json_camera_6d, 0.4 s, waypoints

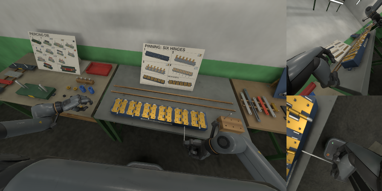R 212 264 578, -82 10 57, 42 78 47, 0, tips 17 36 108, 25 55 109, 6 44 63, -14 42 56. L -329 60 676, 55 20 81, -67 69 29, 15, tips 17 -24 108, 26 -68 109, 6 -44 75, -13 -40 67. Base. Head 6 54. Camera 676, 0 -59 -81
{"right": {"position": [0.212, 0.264, 0.578], "rotation": [0.395, -0.623, 0.675, 0.420, 0.776, 0.471], "gripper": 0.000, "thumb": [0.017, 0.036, 0.108], "index": [0.025, 0.055, 0.109], "middle": [0.006, 0.044, 0.063], "ring": [-0.014, 0.042, 0.056]}, "left": {"position": [-0.329, 0.060, 0.676], "rotation": [0.499, 0.700, -0.511, -0.669, 0.686, 0.287], "gripper": 0.015, "thumb": [0.017, -0.024, 0.108], "index": [0.026, -0.068, 0.109], "middle": [0.006, -0.044, 0.075], "ring": [-0.013, -0.040, 0.067]}, "base": [0.000, 0.000, 0.000], "head": [0.100, 0.940]}

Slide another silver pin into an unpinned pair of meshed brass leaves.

{"right": {"position": [0.207, 0.263, 0.588], "rotation": [0.348, -0.677, 0.648, 0.494, 0.720, 0.487], "gripper": 0.000, "thumb": [0.018, 0.042, 0.105], "index": [0.024, 0.048, 0.105], "middle": [0.006, 0.044, 0.063], "ring": [-0.013, 0.042, 0.056]}, "left": {"position": [-0.329, 0.060, 0.676], "rotation": [0.499, 0.700, -0.511, -0.669, 0.686, 0.287], "gripper": 0.016, "thumb": [0.017, -0.024, 0.109], "index": [0.026, -0.068, 0.109], "middle": [0.006, -0.044, 0.074], "ring": [-0.013, -0.040, 0.067]}, "base": [0.000, 0.000, 0.001], "head": [0.103, 0.940]}
